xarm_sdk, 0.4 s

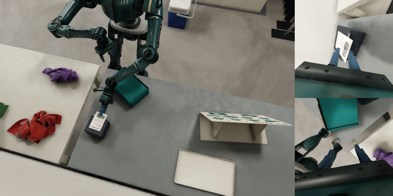R 359 0 222, 0 0 -100, 89 -45 0, 65. L 698 67 87, 90 -4 -43, -43 1 -90, 26. Base. Camera 1041 487 1289, -40 -13 -91, -29 96 -1
right.set_servo_cartesian([359.2, -0.2, 222.2, -179.9, -0.2, 63.0])
right.set_gripper_position(506)
left.set_servo_cartesian([697.9, 67.3, 87.3, -115.4, -0.4, -92.3])
left.set_gripper_position(204)
base.move(0.0, 0.0, 0.0)

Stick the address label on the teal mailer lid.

right.set_servo_cartesian([359.3, -0.1, 222.1, -179.9, -0.2, 63.0])
left.set_servo_cartesian([697.9, 67.0, 87.0, -115.5, -0.5, -92.4])
left.set_gripper_position(0)
